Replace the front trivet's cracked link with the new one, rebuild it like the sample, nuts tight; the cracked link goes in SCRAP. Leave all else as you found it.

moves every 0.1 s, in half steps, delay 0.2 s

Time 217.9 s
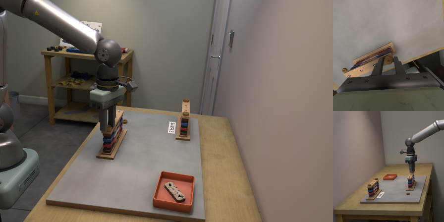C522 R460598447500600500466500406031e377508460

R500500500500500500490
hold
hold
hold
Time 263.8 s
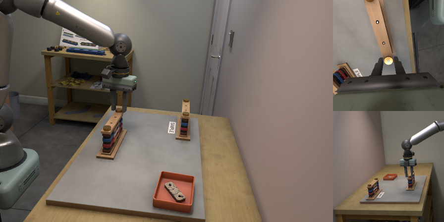C522 R463598484500600500400500506031e380509465

R500500500500398500500
R500500500500398500500
R500500500500398500500
R500500500500404500500
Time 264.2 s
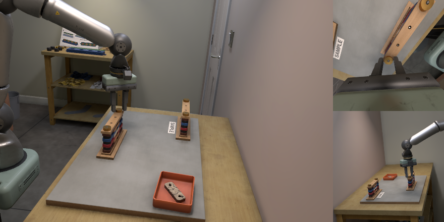C522 R463598484500600500426500433031e380509465

R500500500500442500500
R500500500500482500500
hold
R500500500500500500490
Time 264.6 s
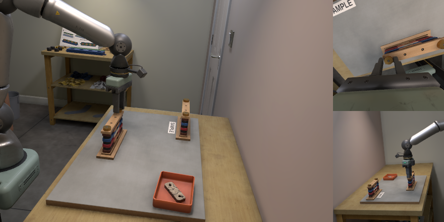C522 R463598484500600500472500404031e380509465

hold
R500500500500508500500
R500500500500544500500
R500500500500582500500
